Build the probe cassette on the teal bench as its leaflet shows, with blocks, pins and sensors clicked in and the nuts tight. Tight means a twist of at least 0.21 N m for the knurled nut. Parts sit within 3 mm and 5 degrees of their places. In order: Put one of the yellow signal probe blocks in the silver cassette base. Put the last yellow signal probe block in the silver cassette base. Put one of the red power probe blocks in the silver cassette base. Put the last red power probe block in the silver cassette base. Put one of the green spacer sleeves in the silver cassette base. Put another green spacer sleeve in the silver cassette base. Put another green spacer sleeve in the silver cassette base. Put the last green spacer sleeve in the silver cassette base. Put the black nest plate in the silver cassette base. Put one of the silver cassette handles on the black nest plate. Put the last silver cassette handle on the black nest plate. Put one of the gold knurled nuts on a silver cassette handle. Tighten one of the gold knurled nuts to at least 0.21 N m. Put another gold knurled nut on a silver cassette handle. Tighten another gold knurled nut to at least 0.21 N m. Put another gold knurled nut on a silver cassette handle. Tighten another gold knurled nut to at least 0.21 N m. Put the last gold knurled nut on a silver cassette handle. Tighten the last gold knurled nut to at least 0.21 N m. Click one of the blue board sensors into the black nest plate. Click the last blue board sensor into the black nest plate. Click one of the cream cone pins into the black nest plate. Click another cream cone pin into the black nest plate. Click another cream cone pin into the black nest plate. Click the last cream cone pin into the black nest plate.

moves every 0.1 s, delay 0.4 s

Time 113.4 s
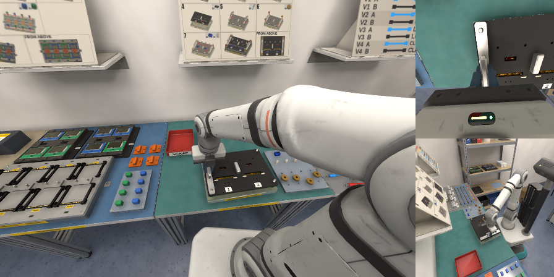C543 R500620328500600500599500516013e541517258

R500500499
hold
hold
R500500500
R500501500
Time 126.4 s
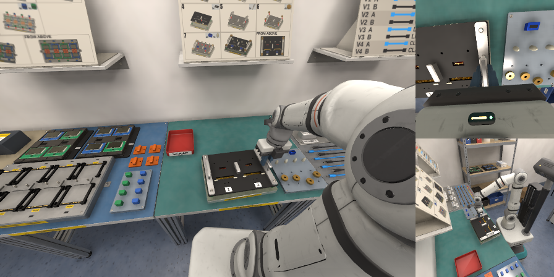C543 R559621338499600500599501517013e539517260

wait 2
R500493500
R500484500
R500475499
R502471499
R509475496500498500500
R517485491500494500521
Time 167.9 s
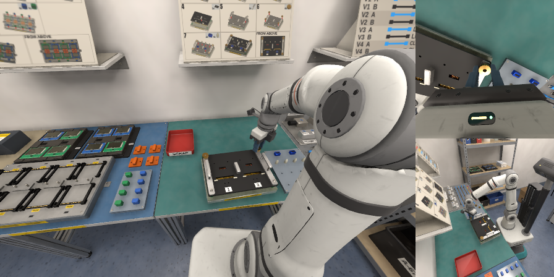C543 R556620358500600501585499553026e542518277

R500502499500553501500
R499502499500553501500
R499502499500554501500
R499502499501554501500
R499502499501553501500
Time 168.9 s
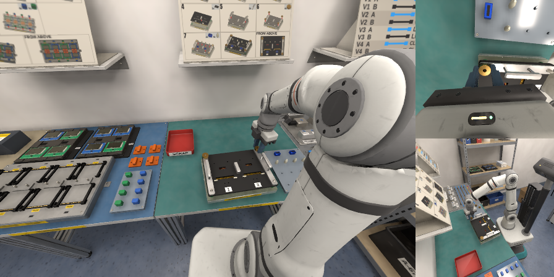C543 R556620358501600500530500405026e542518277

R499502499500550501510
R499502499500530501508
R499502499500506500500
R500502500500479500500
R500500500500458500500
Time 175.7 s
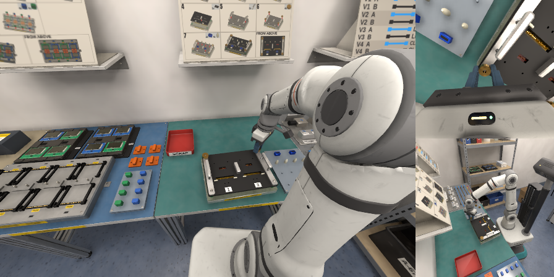C543 R556621358500600500425500433027e542519277

R499500500500446500500
R500499500500447499500
R500499499500447499500
R500500499500447500500
R501500500499447500500
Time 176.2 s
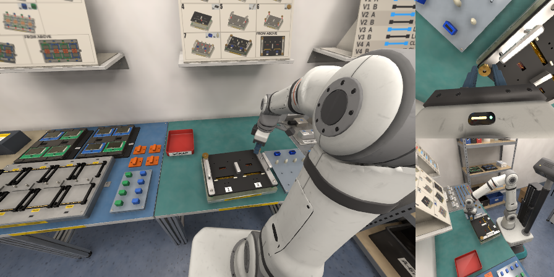C543 R556621358500600500458500409035e542519277

R500500501499447499500
R500500500500447499500
R500500500500448500500
R500500500499448500500
R500500500499447499500
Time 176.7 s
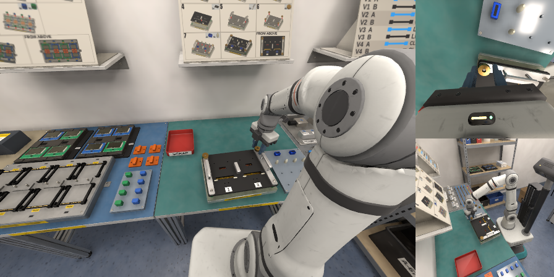C543 R556621358500600500552500414035e542518277

R500500500500447499500
R500499500500447500500
R500500500500447500500
R500500500500448499500
R500500499500448499500
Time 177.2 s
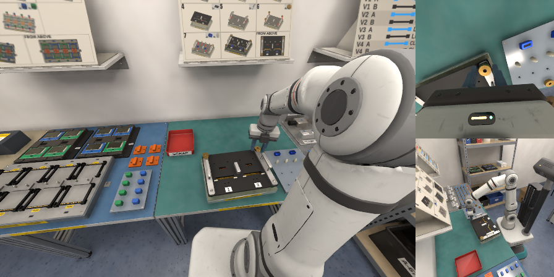C543 R556621358500600500599500484035e542519277

R500499500499447499500
R500500500499447500500
R500500500500447500500
R500500500500447500500
R500499500500447499500
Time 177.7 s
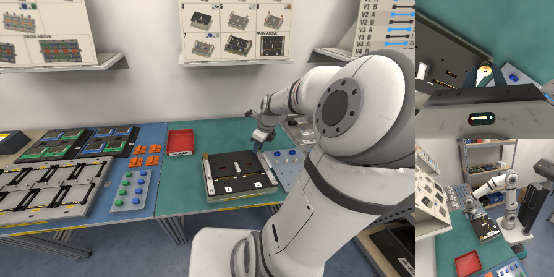C543 R556621358501600501562499578035e542518277

R500500500500448499500
R500500500500448500500
R500500500500451500465
R500500500500470500500
R500500499500491500500
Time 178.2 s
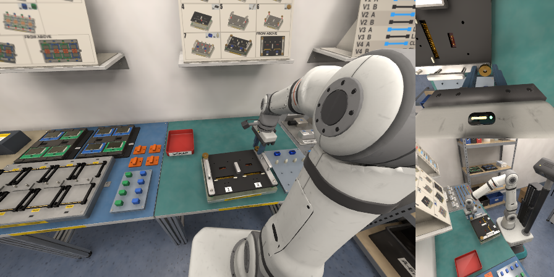C543 R556621358500600500480500598035e542518277

R500499500500501500500
hold
hold
hold
hold
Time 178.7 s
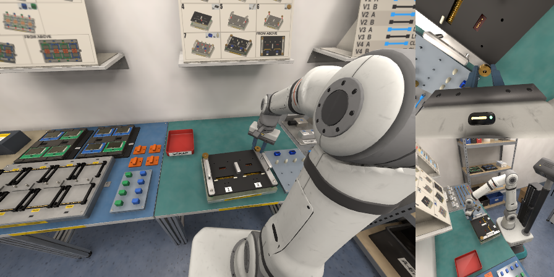C543 R556621358500600500419500559027e542518277

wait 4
R500498500500522500500
R500498500500543500500
R500498500500552500500
R500498500500552500500
R500498499500553501500
R500498499501553501500
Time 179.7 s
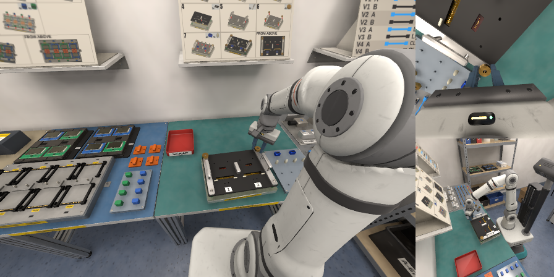C543 R556621358500600500427500569027e542518277

R501498499501553500500
R501499499500553500500
R500499499500553500500
R500499499501553500500
R500499499501553501500
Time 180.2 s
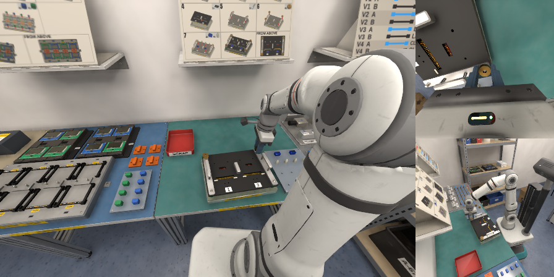C543 R556621358500600500505500600027e542519277

R500499499501553501500
R500499498500552501500
R500499498500552501500
R500499498500553501500
R500499498500553501500
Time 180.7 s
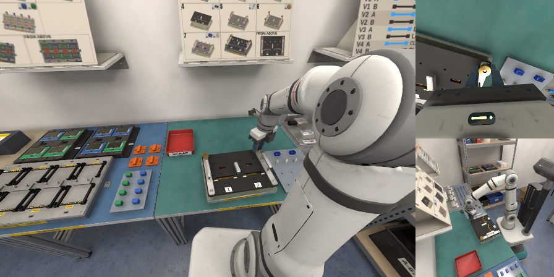C543 R556621358500600500590499544027e542519277

R499499498500553501500
R499499498500553501500
R499499499500553501500
R499499499501553501500
R499499499501553501500
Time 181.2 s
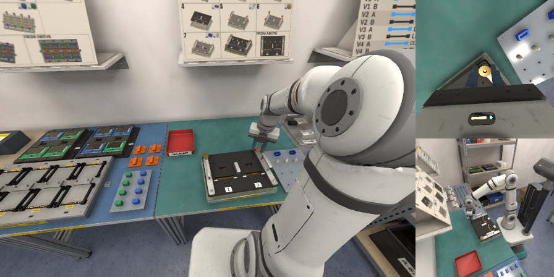C543 R556621358501600501588499452027e542519277

R499499499501553501500
R499499499501553501500
R499499499501553501500
R499499499501552501500
R499499500501549501510
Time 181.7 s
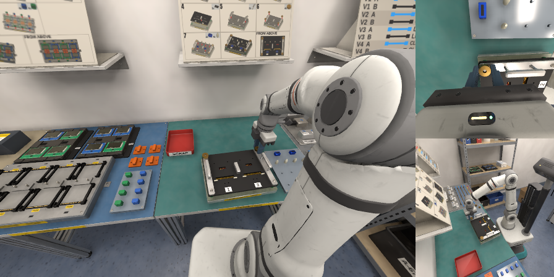C543 R556621358501600500510500401027e542519278

R499499500501530500507
R499499500501505500500
R500500499500477500500
R500500499500458500500
R500500500500449500500
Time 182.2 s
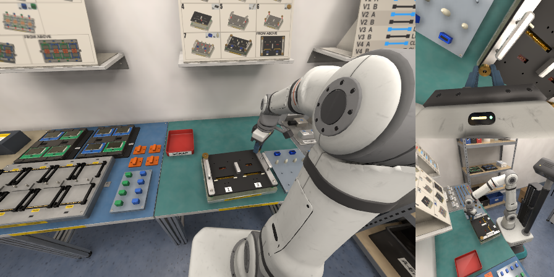C543 R556621358500600500431500427027e542519278

R500500500500447500500
R500500500500447499500
R500500500500448499500
R500499500499448499500
R500499500499447500500
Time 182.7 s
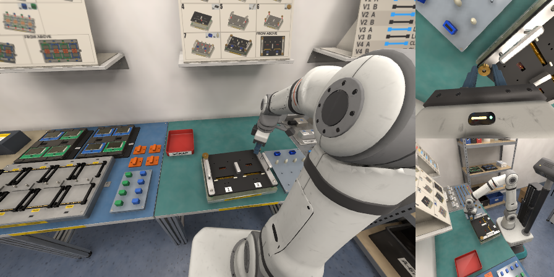C543 R556621358500600501459501409034e542518277

R500500500499447500500
R500500500500447500500
R500500500500447499500
R500500500500447499500
R500500500500447499500
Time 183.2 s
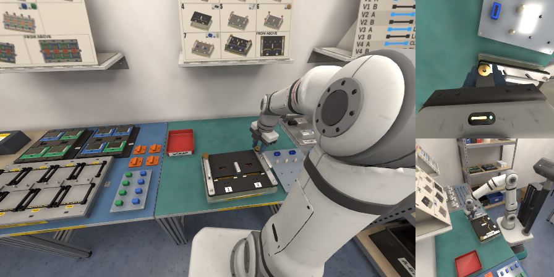C543 R556621358500600500552500414034e542518277

R500500500499448500500
R500499500499448500500
R500500500500447500500
R500500500500447499500
R500500500500447499500
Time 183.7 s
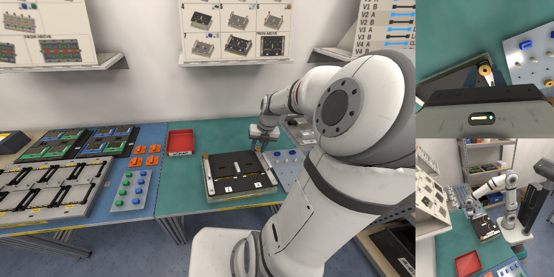C543 R556621358501600501599500484034e542518277

R500500500500447499500
R501500499500448500500
R500499500500448500500
R500499500500447499500
R500500500500447499500
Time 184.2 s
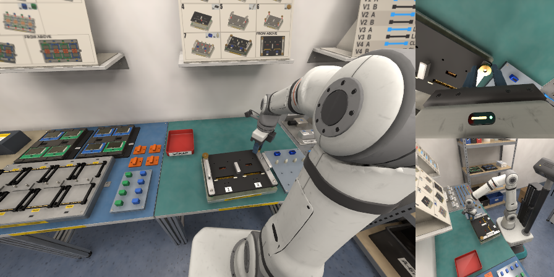C543 R556621358500600500562499579034e542518277

R500500500499447499500
R500500500499447499500
R500500500500451500466
R500500500500471500500
R500500500500492500500
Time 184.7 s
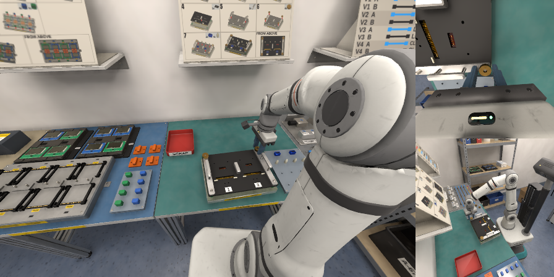C543 R556621358500600501471499596034e542518277

hold
hold
hold
hold
R500500500500522500500
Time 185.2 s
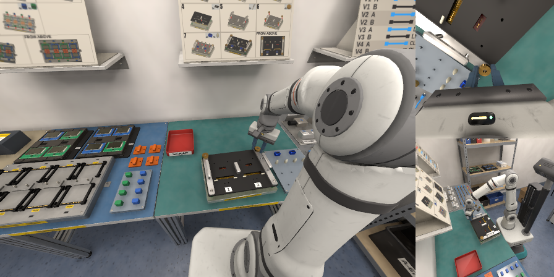C543 R556621358501600500419500559027e542518277

R500500500500544501500
R500500500501554501500
R500500500501554501500
R500500499501554500500
R500500499501555500500
R500500499501555501500
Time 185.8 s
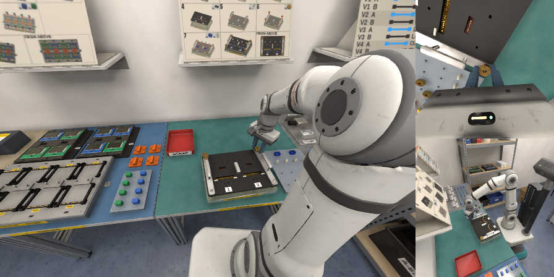C543 R556621358501600500434500575026e542519277

R500500499501554501500
R500500499500554500500
R500500499500554500500
R500500499500554501500
R500500499500554501500
